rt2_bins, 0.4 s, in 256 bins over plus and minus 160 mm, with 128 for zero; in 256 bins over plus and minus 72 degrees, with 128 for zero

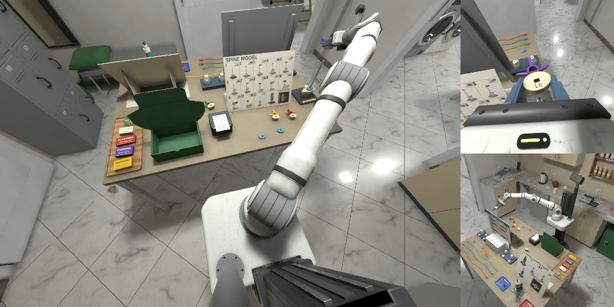R 739 -563 326, 80 -11 -60, -14 -99 -1, 49. Base. Head -13 59. Camera -10 135 717, 50 -11 -86, -22 -98 0

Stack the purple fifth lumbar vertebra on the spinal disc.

0 116 130 98 128 128 128 164 128 128 128 128 128
